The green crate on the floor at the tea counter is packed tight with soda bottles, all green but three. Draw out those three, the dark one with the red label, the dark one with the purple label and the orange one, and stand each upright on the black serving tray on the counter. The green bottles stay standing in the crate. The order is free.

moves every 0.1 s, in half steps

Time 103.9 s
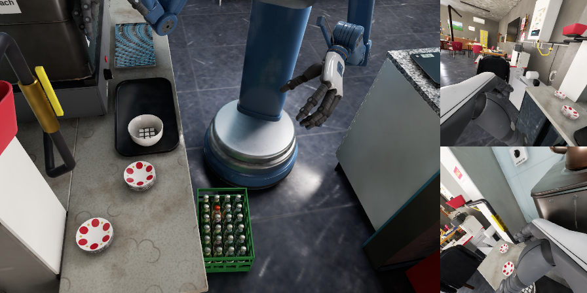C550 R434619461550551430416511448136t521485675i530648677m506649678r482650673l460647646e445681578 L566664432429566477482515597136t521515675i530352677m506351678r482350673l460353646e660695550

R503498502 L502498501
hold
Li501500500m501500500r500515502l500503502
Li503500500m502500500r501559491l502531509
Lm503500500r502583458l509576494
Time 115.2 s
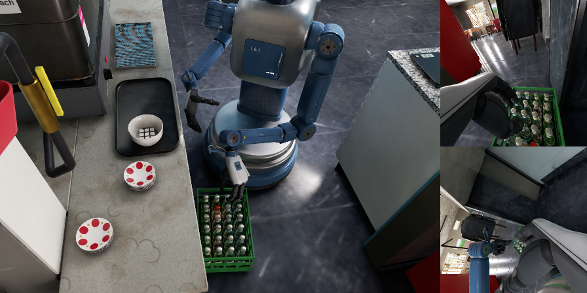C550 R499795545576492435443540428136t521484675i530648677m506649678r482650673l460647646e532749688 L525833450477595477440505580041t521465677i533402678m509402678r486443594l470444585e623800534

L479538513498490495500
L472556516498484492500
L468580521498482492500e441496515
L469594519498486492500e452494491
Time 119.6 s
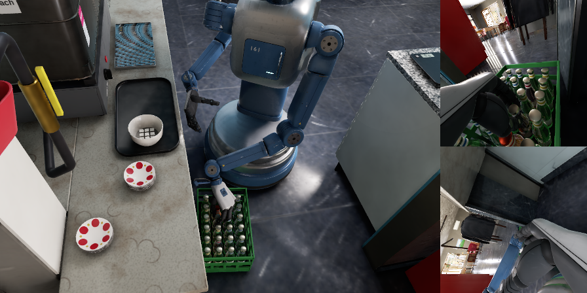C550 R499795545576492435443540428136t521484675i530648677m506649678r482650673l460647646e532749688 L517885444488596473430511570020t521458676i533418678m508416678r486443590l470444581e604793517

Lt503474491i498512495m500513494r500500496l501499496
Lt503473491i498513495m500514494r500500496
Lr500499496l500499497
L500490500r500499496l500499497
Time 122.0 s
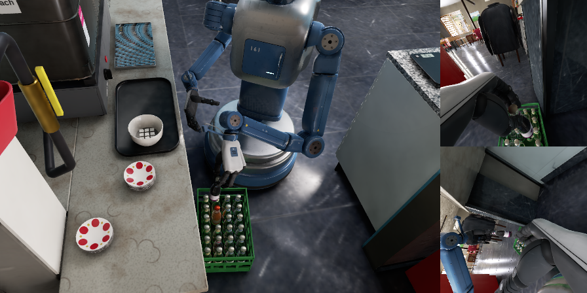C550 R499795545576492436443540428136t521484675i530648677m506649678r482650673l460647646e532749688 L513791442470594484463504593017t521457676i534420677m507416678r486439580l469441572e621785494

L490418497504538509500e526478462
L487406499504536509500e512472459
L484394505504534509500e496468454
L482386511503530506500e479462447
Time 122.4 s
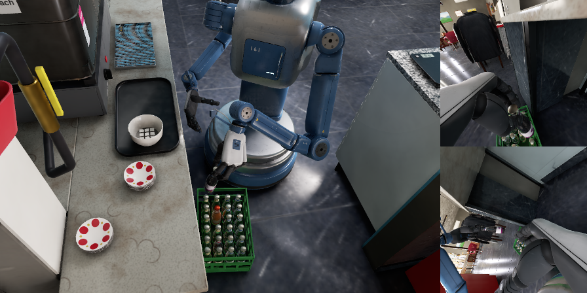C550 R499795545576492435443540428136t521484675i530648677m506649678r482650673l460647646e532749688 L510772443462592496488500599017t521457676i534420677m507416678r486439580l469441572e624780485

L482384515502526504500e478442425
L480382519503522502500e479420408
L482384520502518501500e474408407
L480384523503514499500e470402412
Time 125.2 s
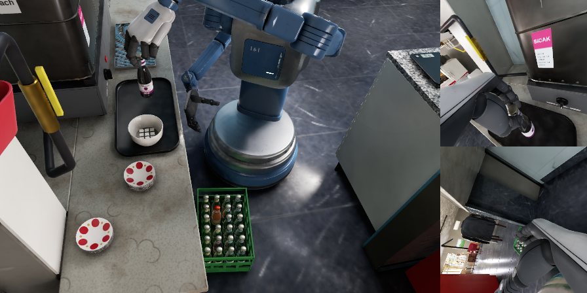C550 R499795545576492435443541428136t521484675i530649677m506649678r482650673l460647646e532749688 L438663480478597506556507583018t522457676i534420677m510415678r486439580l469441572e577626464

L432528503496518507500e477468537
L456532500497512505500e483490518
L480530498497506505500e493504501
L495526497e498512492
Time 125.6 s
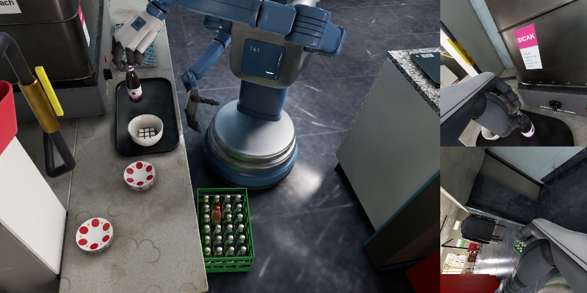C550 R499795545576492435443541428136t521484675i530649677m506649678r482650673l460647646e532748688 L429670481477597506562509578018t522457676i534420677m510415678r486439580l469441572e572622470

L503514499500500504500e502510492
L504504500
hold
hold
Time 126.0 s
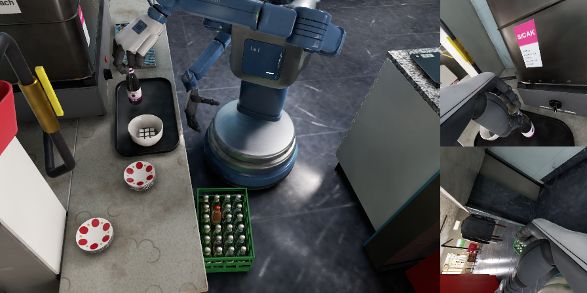C550 R499795545576492435443541428136t521484675i530648677m506649678r482650673l460647646e532748688 L429671480476597507562510578018t522457676i534420677m510415678r486439580l469441572e573623469

hold
hold
Lt506463485m498521489
hold
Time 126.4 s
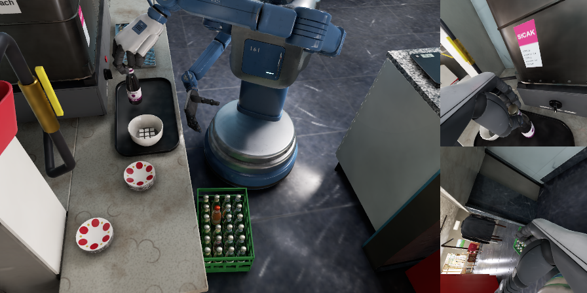C550 R499795545576492435443541428136t521484675i530648677m506649678r482650673l460647646e532748688 L429671480476597507562510578018t522457676i534420677m510415678r486439580l469441572e573623469

hold
L504496500
L504500500
L503506502
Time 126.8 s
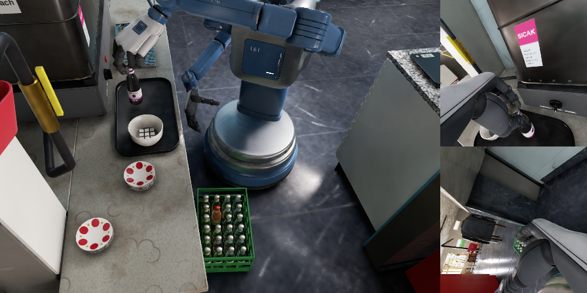C550 R499795545576492435443541428136t521484675i530648677m506649678r482650673l460647646e532748688 L430672480476597507562510578018t522457676i534420677m510416678r486439580l469441572e573624468

L503508502
L503508502
L503508502
L503508502
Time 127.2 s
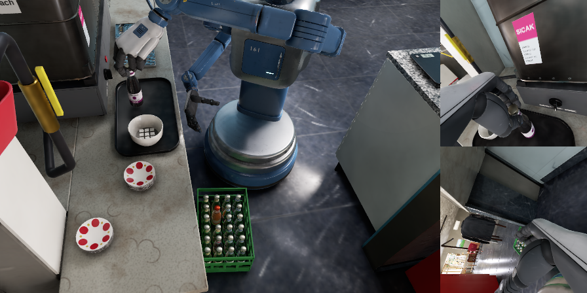C550 R499795545576492435443541428136t521484675i530648677m506649678r482650673l460647646e532748688 L430674480476597507562510578018t522457676i534420677m510416678r486439580l469441572e573625468

L503508502
L503508502
L503508502
L502508501
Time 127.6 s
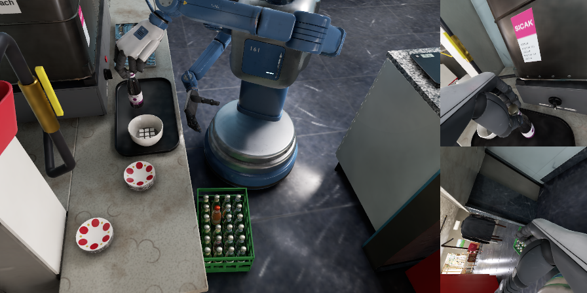C550 R499795545576492435443540428136t521484675i530648677m506649678r482650673l460647646e532748688 L430676480476597506562511578018t522457676i534420677m510416678r486439580l469441572e573625467

L502496501
hold
hold
hold
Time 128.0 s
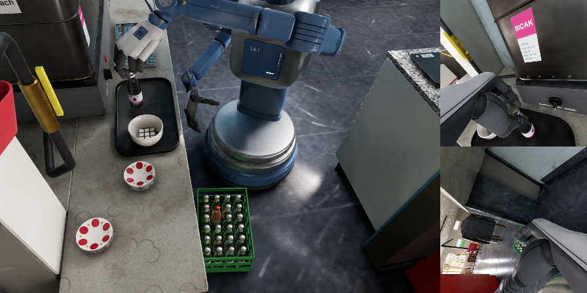C550 R499795545576492435443541428136t521484675i530648677m506649678r482650673l460647646e532749688 L430676480476597507562510578018t522457676i534420677m510416678r486439580l469441572e572626467

hold
hold
Lt503479494i497510497m499512495
Lt500498500i500501500m500501500
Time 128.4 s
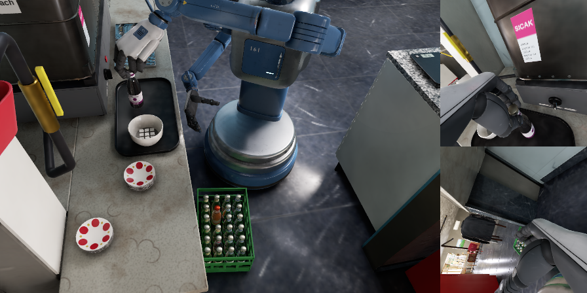C550 R499795545576492435443541428136t521484675i530648677m506649678r482650673l460647646e532748688 L430676480476597507562510578019t523457676i534419678m509415678r486439580l469441572e572626467

L504498500t500501500i500500499m500499500
Li500500499
Lt500500499i500499499m500499499
L502498501i500499500
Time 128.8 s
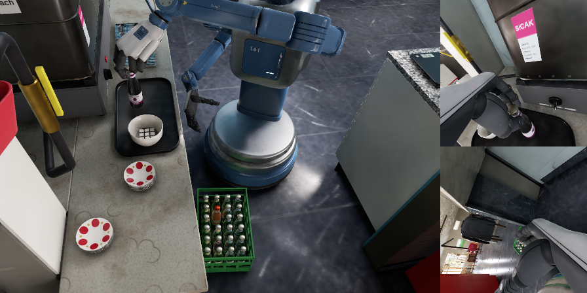C550 R499795545576492435443541428136t521484675i530648677m506649678r482650673l460647646e532748688 L430676480476597507562510578022t522459676i535418677m509414678r486439580l469441572e573626467

Lt500503500i500495501m500496500
Lt500506500i500488501m500491500r500501502l501502505
Lt499505500i499489500r500503509l500502505
Lt499502500i499494500m500496500r500502506l501502508
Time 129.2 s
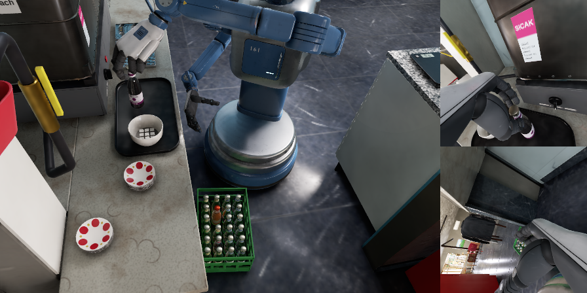C550 R499795545576492435443541428136t521484675i530648677m506649678r482650673l460647646e532749688 L430676480476597507562510578038t522465676i534406678m509405678r486442586l469443577e572626467

L502492501t499502500i499497500m500498500
L503482502i500497500m500498500r500500503l500500504
L503464502t500500501l500500503
L503442502r500500503
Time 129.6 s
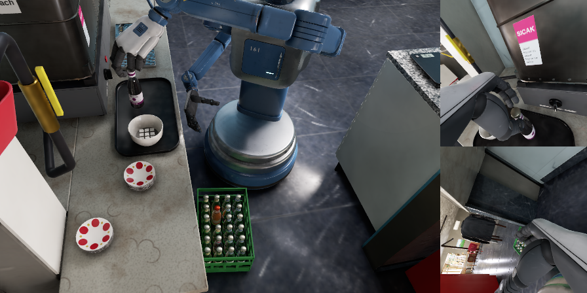C550 R499795545576492435443541428136t521484675i530648677m506649678r482650673l460647646e532749688 L430672480476597507562510578042t521466677i534403678m509403678r486442590l469444583e573625468

L522432501r500500503e516474509
L560440500501498503500t500499500r500500503l501501501e553468491
L595460499499496506500l501501501e589472472
L615490496501496507500r500501502e605484461
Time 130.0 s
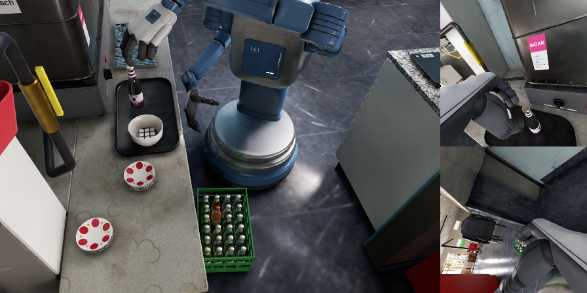C550 R499795545576492436443540428136t521484675i530648677m506649678r482650673l460647646e532748688 L443662480473596505560513579041t521465677i534403678m509403678r486442593l470445584e583619466

L615520496502498505500e604498458
L606548496501498503500
L595570494501498503500
L585584493
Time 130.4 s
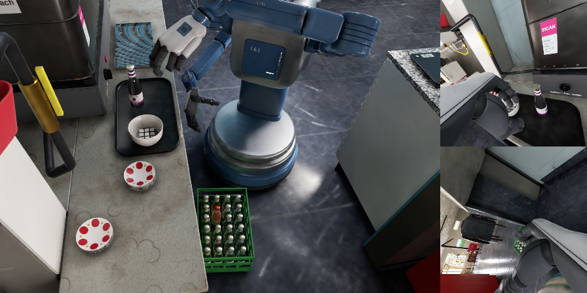C550 R499795545576492435443541428136t521484675i530648677m506649678r482650673l460647646e532749688 L463672479468595504558516580041t521465677i534403678m509403678r486443594l470445584e604620458

L577590493e561534466
L571596492501500498500e552536470
L566598494e547542469
L563602494501498498500e540548470
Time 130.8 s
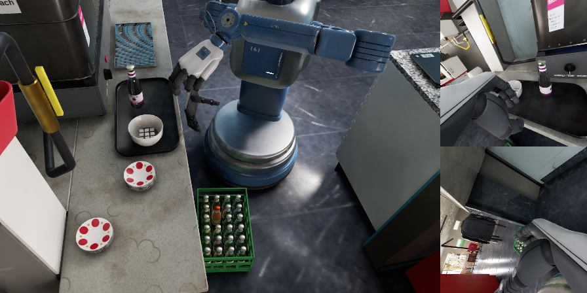C550 R499795545576492436443540428136t521484675i530648677m506649678r482650673l460647646e532749688 L475689477467594504558516580041t521465677i534403678m509403678r486443594l470445584e616628451

L559602494e535550471
L555604492500500500500e535554471
L553604491e532560472
L551606492e526564474
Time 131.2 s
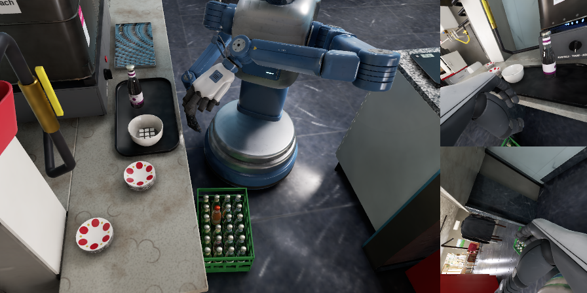C550 R499795545576492435443541428136t521484675i530648677m506649678r482650673l460647646e532749688 L488713475466594504557517580041t521465677i534403678m509403678r486443594l470445584e623639445

L548606493e524568474
L545606493e523570476
L546606492e523570481
L543606492e524576482
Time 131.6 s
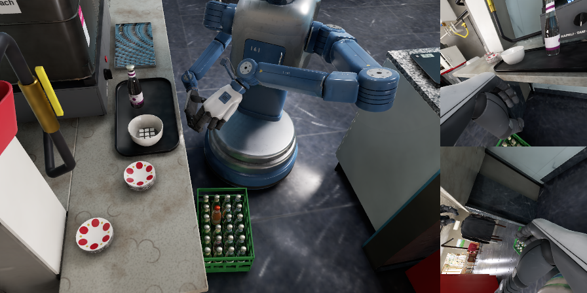C550 R499795545576492435443541428136t521484675i530648677m506649678r482650673l460647646e532749688 L497736473467594504557517580041t521465677i534403678m509403678r486443594l470445584e629654440

L543606492e529580482
L543608492e529582485
L543606492e526582491
L542608491501498498500e527580492
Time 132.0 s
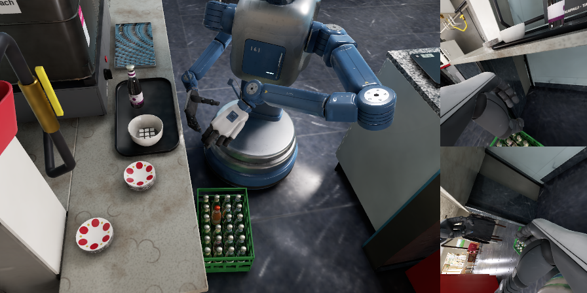C550 R499795545576492435443541428136t521484675i530648677m506649678r482650673l460647646e532749688 L505758471467594505557516580041t521465677i534403678m509403678r486443594l470445584e634671437

L540606490e524580498
L538606489e529578498
L538610489499500497500e529580502
L536608488e527578506
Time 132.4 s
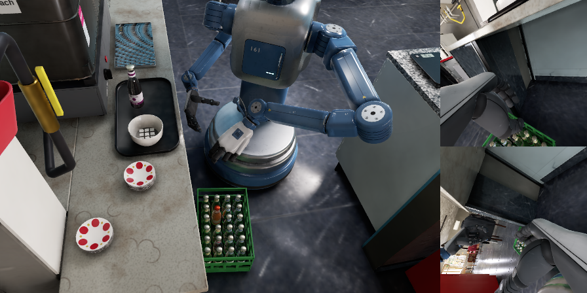C550 R499795545576492435443541428136t521484675i530648677m506649678r482650673l460647646e532749688 L513781468468595505557515581041t521465677i534403678m509403678r486443594l470445584e640687437

L536608488499498497500e523576508
L534610489499498497500e523572508
L531608486500498496500e515566511
L527608485498498495500e506562510
